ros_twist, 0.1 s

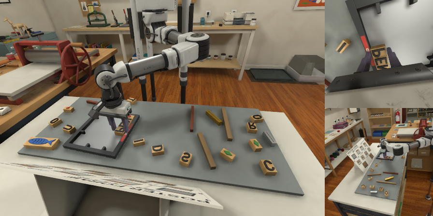R 748 -61 46, 0 0 -100, -8 -100 0, 45. Base. Camera 1160 203 469, -79 -16 -59, -17 98 -4

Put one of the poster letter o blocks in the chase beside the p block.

twist: {linear: {x: -0.002, y: -0.036, z: 0.115}, angular: {x: -0.01, y: 0.00, z: 0.17}}
gripper: {position: 0.045}
cmd_vel: {linear: {x: 0.000, y: 0.000}, angular: {z: 0.00}}
